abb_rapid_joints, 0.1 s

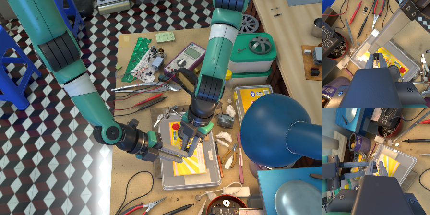R joints -31 0 46 78 -38 -44, 174 76 147, 9 76 -64, 27 -64 -72, 16. L joints -24 -23 84 11 -42 -28, 150 98 132, 24 -25 -94, -71 -71 0, 15. Torso joints 409. Base. Camera 514 39 962, -54 -1 -84, 9 99 -6
T_ROB_R: MoveAbsJ [-31.1,-0.3,45.9,77.8,-38.1,-44.2], vmax, fine, tool0;
T_ROB_R: g_MoveTo 15.8;
T_ROB_L: MoveAbsJ [-24.3,-23.3,84.1,10.9,-42.2,-27.5], vmax, fine, tool0;
T_ROB_L: g_MoveTo 14.8;
Set_torso [409.4];
Set_base [0.0,0.0,0.0];

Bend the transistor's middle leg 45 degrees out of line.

T_ROB_R: MoveAbsJ [-31.7,-1.4,48.5,76.4,-38.0,-41.8], vmax, fine, tool0;
T_ROB_R: g_MoveTo 15.6;
T_ROB_L: MoveAbsJ [-24.4,-23.3,84.1,10.9,-42.2,-27.5], vmax, fine, tool0;
T_ROB_L: g_MoveTo 0.4;
Set_base [-0.1,0.0,0.0];
